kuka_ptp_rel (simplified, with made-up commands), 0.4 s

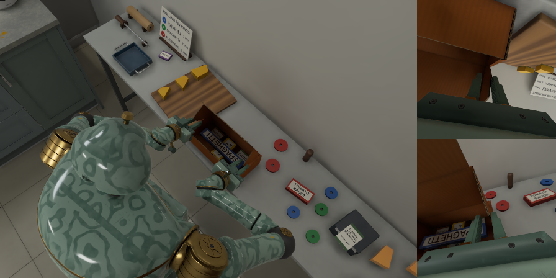R joints 50 31 -94 120 22 -122 141, 445 -123 127, 89 -15 -44, -18 -98 -3, 22. L joints 33 41 -67 118 1 -73 97, 492 142 125, 89 -13 -44, 14 99 -2, 22. Torso joints 396. Base. Camera -5 -308 1227, 37 29 -88, 60 -80 -1

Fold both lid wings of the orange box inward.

R: PTP_REL {A1 -0.03, A2 -0.03, A3 0.01, A4 -0.07, A5 -0.05, A6 0.08, A7 0.02}
R: GRIP(0.1)
L: PTP_REL {A1 -0.01, A2 -0.04, A3 0.01, A4 -0.06, A5 0.00, A6 0.07, A7 -0.01}
L: GRIP(0.1)
